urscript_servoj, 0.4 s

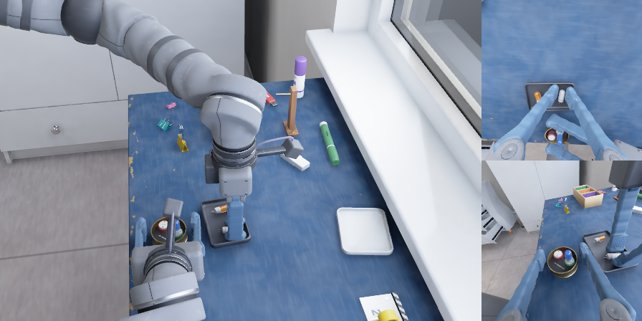R joints 30 35 -52 97 -96 57 -79, 473 17 24, 3 90 -44, 100 -4 0, 74. L joints 70 9 -82 69 -143 106 18, 585 3 20, 0 0 -100, -12 -99 0, 16. Camera 488 -600 713, 13 73 -67, 98 -17 0
servoj([0.5298, 0.6036, -0.9104, 1.6855, -1.6835, 0.9923, -1.3874]) # right
rq_move(104) # right
servoj([1.2222, 0.1631, -1.4253, 1.1984, -2.5034, 1.8443, 0.3177]) # left
rq_move(222) # left

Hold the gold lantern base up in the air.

servoj([0.5261, 0.6024, -0.9111, 1.6883, -1.6907, 0.9835, -1.3770]) # right
rq_move(186) # right
servoj([1.2171, 0.1624, -1.4252, 1.1949, -2.5045, 1.8383, 0.3181]) # left
rq_move(255) # left
